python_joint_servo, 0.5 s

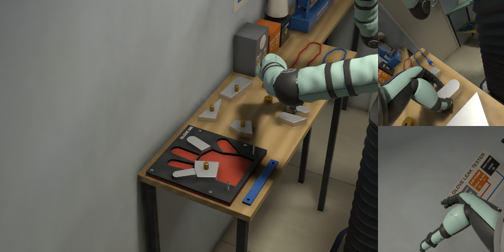R joints 44 15 -14 138 26 -91 149, 480 -73 482, 59 79 17, 81 -59 -5, 81, tips 13 -10 103, 18 89 104, 3 89 105. L joints 70 29 -84 76 129 -58 -36, 410 -13 20, -22 4 -97, 15 99 0, 15, tips 13 -19 104, 13 -57 105, 5 -36 58. Torso joints 281. Base. Camera -44 1471 1096, 40 -69 -60, -87 -49 -2
right.servo_j([0.768, 0.255, -0.238, 2.411, 0.454, -1.591, 2.592])
right.gripper.move(0.081)
right.move_thumb(0.013, -0.010, 0.103)
right.move_index(0.018, 0.089, 0.104)
right.move_middle(0.003, 0.089, 0.105)
left.servo_j([1.222, 0.512, -1.469, 1.331, 2.256, -1.021, -0.625])
left.gripper.move(0.015)
left.move_thumb(0.013, -0.019, 0.104)
left.move_index(0.013, -0.057, 0.105)
left.move_middle(0.005, -0.036, 0.058)
torso.move(0.281)
base.move(0.000, 0.000, 0.000)

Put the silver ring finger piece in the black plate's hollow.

left.servo_j([1.273, 0.560, -1.457, 1.414, 2.268, -1.039, -0.554])
left.gripper.move(0.000)
left.move_thumb(0.014, -0.033, 0.101)
left.move_index(0.015, -0.044, 0.102)
left.move_middle(0.005, -0.036, 0.055)
